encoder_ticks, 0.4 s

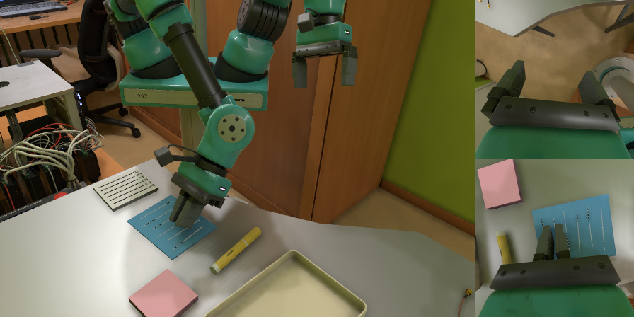R joints -30 71 86 -82 56 -46, 731 91 33, 51 -42 -75, -64 -77 0, 8. L joints 16 13 119 139 -21 -22, 517 345 224, 44 6 -90, -53 -79 -31, 94. Camera 1220 231 504, -83 -6 -56, -8 100 1
1711,2853,3028,1114,2683,1520,8,2225,2192,3402,3632,1811,1797,94

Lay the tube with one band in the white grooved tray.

1715,2857,3024,1106,2681,1523,9,2226,2192,3402,3633,1811,1796,94
